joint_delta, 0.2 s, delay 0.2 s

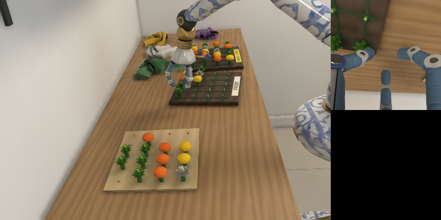R joints 21 45 -12 76 18 52 -104, 599 -255 105, 17 2 -98, 40 91 9, 42, tips 0 -29 146, 25 15 146, -25 14 146. Torso joints 511. Base. Camera 469 1045 663, 14 -88 -45, -99 -10 -11

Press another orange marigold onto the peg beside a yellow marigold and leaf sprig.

R396490507518480479600501t500500500i500500500m500500500 B500500500
